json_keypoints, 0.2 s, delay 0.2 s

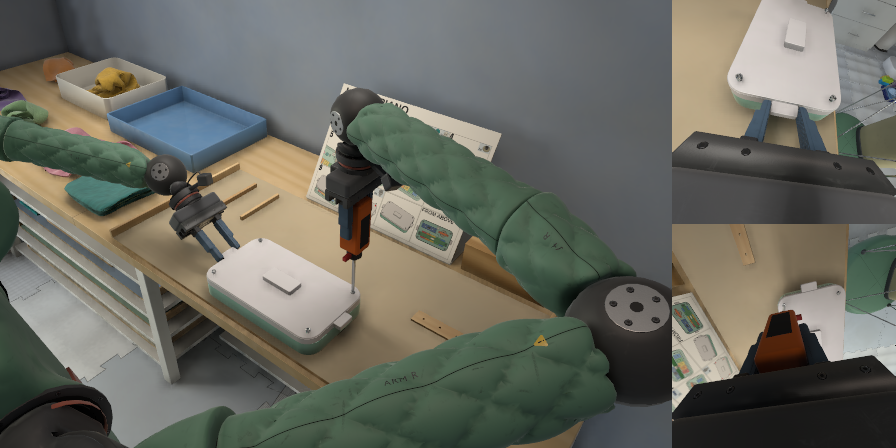R 648 -93 217, 0 -1 -100, -100 -7 0, 42. L 565 190 53, 5 -82 -57, -100 -6 0, 36. Camera 33 -596 802, 60 54 -59, 67 -74 1
{"right": {"points": [647.3, -92.1, 336.5, 678.7, -90.7, 216.7, 617.0, -94.7, 216.4]}, "left": {"points": [559.0, 288.6, 121.9, 536.7, 188.5, 53.5, 592.9, 191.9, 53.3]}}

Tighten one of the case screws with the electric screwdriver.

{"right": {"points": [648.1, -92.8, 333.0, 674.2, -92.0, 213.1, 622.5, -95.4, 213.0]}, "left": {"points": [559.0, 288.4, 121.5, 541.6, 188.6, 53.0, 587.9, 191.4, 52.9]}}
